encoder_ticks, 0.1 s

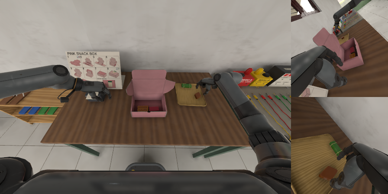R joints 23 49 -13 77 61 -59 -17, 643 -432 861, -1 -1 -100, 94 33 -1, 38, tips 17 9 124, 27 83 125, 6 44 75, -13 40 66. L joints 59 99 -71 122 139 -37 -62, 478 233 975, 7 -20 -98, -33 92 -21, 19, tips 17 -22 124, 26 -71 125, 6 -44 75, -13 -40 67. Torso joints 678. Base. Head 0 52. Camera 126 0 1426, 62 0 -78, 0 -100 0
2314,2608,1905,2924,2746,1376,1855,38,17,9,124,27,83,125,6,44,75,-13,40,66,2724,3176,1239,3431,3628,1628,1344,19,17,-22,124,26,-71,125,6,-44,75,-13,-40,67,678,0,0,2048,2048,2634

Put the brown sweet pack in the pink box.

2313,2603,1902,2918,2743,1383,1853,38,17,8,124,27,83,125,6,44,75,-13,40,66,2724,3176,1239,3430,3628,1627,1344,19,17,-21,123,26,-71,125,6,-44,75,-13,-40,66,677,0,0,2048,2048,2634
